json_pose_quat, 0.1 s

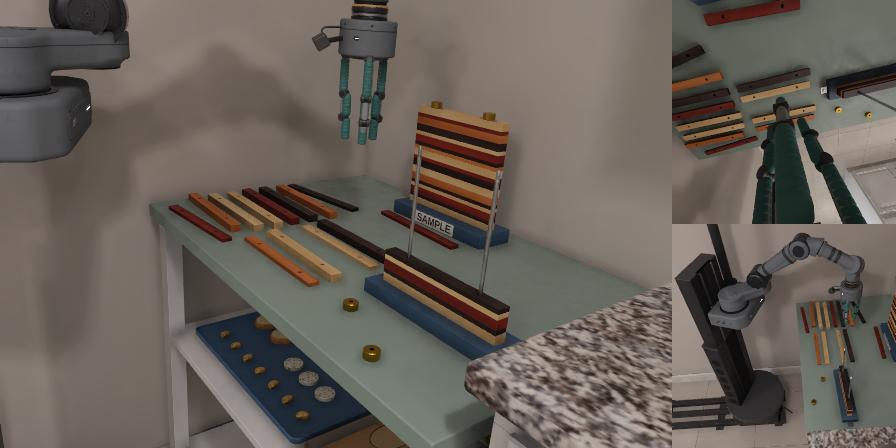R 622 125 230, -1 0 -100, 78 -62 -1, 44. Base. Camera 312 -924 442, 24 91 -34, 97 -23 5
{"arm": {"position": [0.622, 0.125, 0.230], "rotation": [0.001, -0.901, -0.433, 0.005], "gripper": 0.044}, "base": [0.000, 0.000, 0.000]}

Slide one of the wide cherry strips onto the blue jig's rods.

{"arm": {"position": [0.616, 0.171, 0.206], "rotation": [0.002, -0.901, -0.434, 0.003]}}
